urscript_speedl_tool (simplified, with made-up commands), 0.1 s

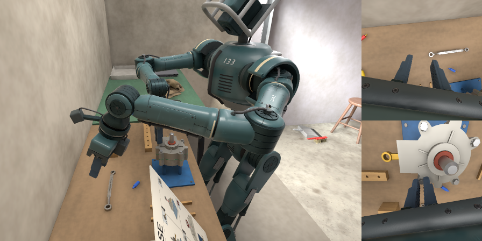R -76 461 769, 0 100 0, 40 0 -91, 9. L -206 378 487, -41 91 8, 18 -1 98, 38. Base. Camera 598, 1 44 90, 100 -2 0

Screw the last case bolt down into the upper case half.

right: speedl(in_tool([0.008, -0.006, 0.000, -0.02, 0.00, 2.02]), a=5)
right: rq_move(236)
left: speedl(in_tool([0.000, 0.000, 0.000, 0.00, 0.00, 0.00]), a=5)
left: rq_move(168)
set_base([0.000, 0.000, 0.00])
